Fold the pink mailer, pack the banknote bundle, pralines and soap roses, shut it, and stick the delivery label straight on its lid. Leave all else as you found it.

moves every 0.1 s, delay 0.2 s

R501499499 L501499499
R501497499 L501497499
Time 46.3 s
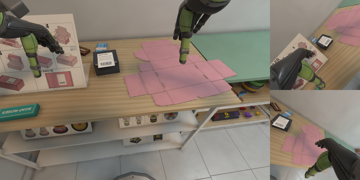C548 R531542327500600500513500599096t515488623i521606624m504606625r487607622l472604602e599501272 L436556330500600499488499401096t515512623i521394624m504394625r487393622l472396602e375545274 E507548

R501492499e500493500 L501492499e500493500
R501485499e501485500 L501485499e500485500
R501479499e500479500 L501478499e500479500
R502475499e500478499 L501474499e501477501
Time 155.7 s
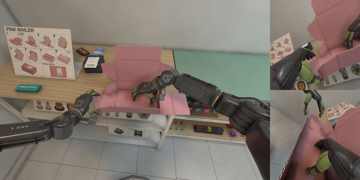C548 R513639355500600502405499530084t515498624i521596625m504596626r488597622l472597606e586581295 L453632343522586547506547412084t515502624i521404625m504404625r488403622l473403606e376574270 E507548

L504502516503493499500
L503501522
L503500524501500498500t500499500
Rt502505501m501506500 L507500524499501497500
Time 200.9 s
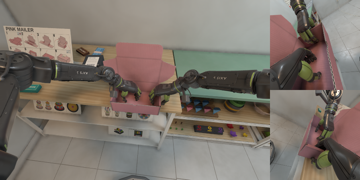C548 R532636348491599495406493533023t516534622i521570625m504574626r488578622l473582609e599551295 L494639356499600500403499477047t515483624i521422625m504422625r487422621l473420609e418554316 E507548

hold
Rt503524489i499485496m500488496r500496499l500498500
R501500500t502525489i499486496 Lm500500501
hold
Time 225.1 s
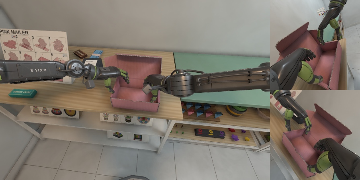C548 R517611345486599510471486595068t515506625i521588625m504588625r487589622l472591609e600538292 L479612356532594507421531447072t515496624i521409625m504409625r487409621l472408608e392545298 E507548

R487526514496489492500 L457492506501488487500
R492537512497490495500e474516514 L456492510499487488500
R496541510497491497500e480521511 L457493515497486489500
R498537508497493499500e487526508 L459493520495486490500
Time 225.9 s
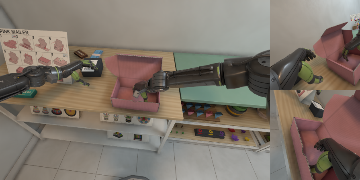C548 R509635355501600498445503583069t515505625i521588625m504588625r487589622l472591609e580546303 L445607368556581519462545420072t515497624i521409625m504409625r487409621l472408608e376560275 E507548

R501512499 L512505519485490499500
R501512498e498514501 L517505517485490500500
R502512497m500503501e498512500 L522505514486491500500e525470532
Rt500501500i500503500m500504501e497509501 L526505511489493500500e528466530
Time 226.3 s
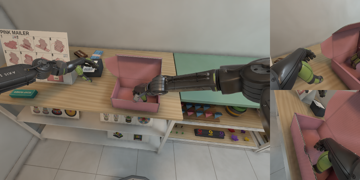C548 R509639356500600500445500583067t515505624i521587625m504586624r487589622l472591609e580551303 L446610377556582510477527407072t515497624i521409625m504409625r487409621l472408608e381554285 E507548

Rm500504501 L529502504494496500500e525470523
Rm500505501 L527501495
Ri500504500m500506501 L520501483
Ri500504501m500507502 L511501475501500501500
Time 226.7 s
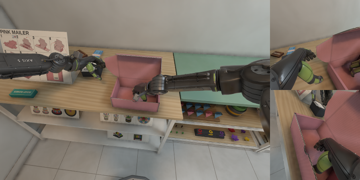C548 R509639356500600500445500583067t515504624i521587625m504586624r487589622l472591609e580552304 L457611381555583504486515402072t515497624i521409625m504409625r487409621l472408608e391541297 E507548

R502512497 L508502470504500501500
Ri500505501m501508502 L510504468507500501500e488501488
Rt501502500 L517505470511499503500i501502500e492506493
Ri501506499m501508501 L524505475513498507500i502504500e499507501
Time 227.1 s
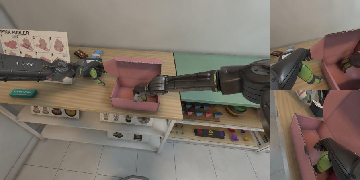C548 R509639357500600500445500583067t515504624i521586626m504586625r487589622l472591609e580552304 L462611370555583509486519403074t515497624i520407625m504409625r487409621l472408608e392534296 E507548

R503513497497500498500i501507499m500508501 L531504483513498508500e509508512
Ri501507499 L535503491511496509500i502504500e517510520
Ri500504500 L535501499509493507500i502503501e525514525
Rt501503501i500502500m500508502 L533501504506491505500i502503501e527516525
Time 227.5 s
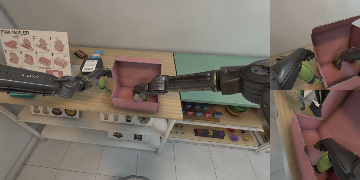C548 R509639357500600500445500583071t515504624i521591625m504588625r487589622l472591609e580553304 L472613362546585526488535407073t515497624i520408625m504409625r487409621l472408608e392537297 E507548

Ri500501500m500509502 L528500509504491502500e524517521
Rt501503501i500499500 L522499512502493501500e520514516
Ri499497500 L517498515500495500500i501499500e514513511
Rt500506500m499502501 L514498515500495500500i501498500e513514509
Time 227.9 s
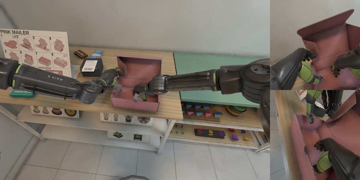C548 R509639357500600500445500583071t515504624i522593625m505588624r487589622l472591609e580552304 L483613365536585539498543410071t515497624i521412626m504409625r487409621l472408608e402543306 E507548

Rt500512500i499494501m499498501 L508500510i501497500
Rt501520499i500491501m500496501 Li501496500
Rt501519499
Rt501516499i500492500m500497500 Li500495499
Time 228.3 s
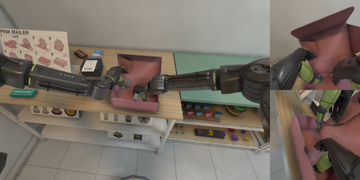C548 R509638357500600500444501583070t515505624i521591625m504587624r487589622l472591609e579552304 L487613370534585541503543410071t515497624i522412626m504409625r487409621l472408608e407547310 E507548

Rt500507500m500499500
Rt500501500i500494500 Li499495499
Rt500499500i500496500m500501500
Rt500498500m500501501
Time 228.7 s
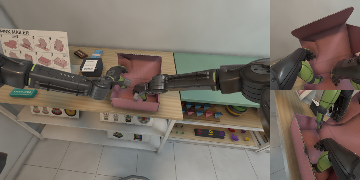C548 R509638357500600499445501583061t515512624i521590625m504586624r487589622l472591609e579552304 L487613369534585541503543410072t515497624i522410625m504409625r487409621l472408608e407547310 E507548

Rt500497500i500497500 Li499496500
Rt500496500i500498500m500502501
hold
Rt500496501
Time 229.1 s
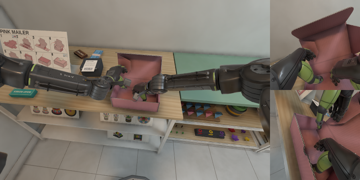C548 R509638357500600499445501583061t515512624i521589625m504586624r487589622l472591609e579552304 L487613369534585541503543410073t515497624i521409625m504409625r487409621l472408608e407547310 E507548

Rt500495501 L501499500
L500499499i500499499
L492500492499504500500
L484500484498508500500i500499500
Ri500499500 L481498478496510501500e469500477
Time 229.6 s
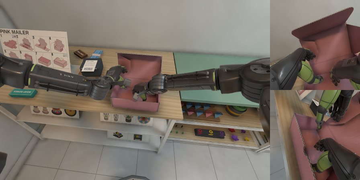C548 R509638357500600499445501583061t515512624i521589625m504586624r487589622l472591609e579552304 L487613369534585541503543410073t515497624i521408625m504409625r487409621l472408608e407547310 E507548

L480496474495511502500e468499473
L480492469494513503500i500501500e467495468
L481489465492514504500e467493464
L484488467492513503500i500502500e472492466
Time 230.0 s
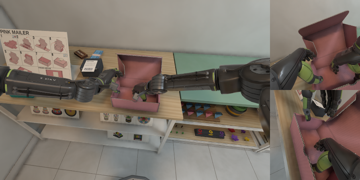C548 R509639357501600499445501583061t515512624i521589625m504586624r487589622l472591609e579552304 L479613360538587532490538408074t515497624i521407625m504409625r487409621l472408608e394547300 E507548

L488489473494510502500e481495473
Rt500494500 L494494485497506502500e489499484
Le498500496
L501499500
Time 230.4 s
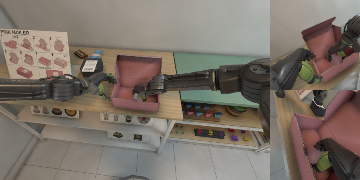C548 R509639357501600499445501583061t515512624i521589625m504586624r487589622l472591609e579552304 L472609346538591516472528408073t515497624i521409625m504409625r487409621l472408608e382545286 E507548

hold
hold
hold
hold
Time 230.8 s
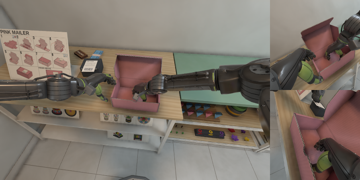C548 R509639357501600499445501583061t515512624i521589625m504586624r487589622l472591609e579552304 L471608345538591514470527409073t515497624i521409625m504409625r487409621l472408608e381545285 E507548

L501500499
hold
L501499499
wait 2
R504502495 L502499501499500501500
R504490494499501499500t500495500i500498500m500501501r500499500l500499500 L504498502
R502473494501505500500t500499500i500496501m500498501r500497500l500498501
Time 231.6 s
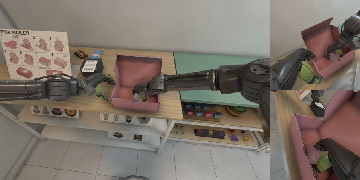C548 R509639357501600499445501583062t515511624i521590625m504586624r487589622l472591609e579552304 L471608345538592514470527409073t515497624i521409625m504409625r487409621l472408608e381545285 E507548

R500458493503509502500t500501500
R500450491504512502500i500498500l500498500e511474494
R502448489504512502500t500498500i500502500m500502500r500502500l500502499e510472493
R508451483505509503500e520475488
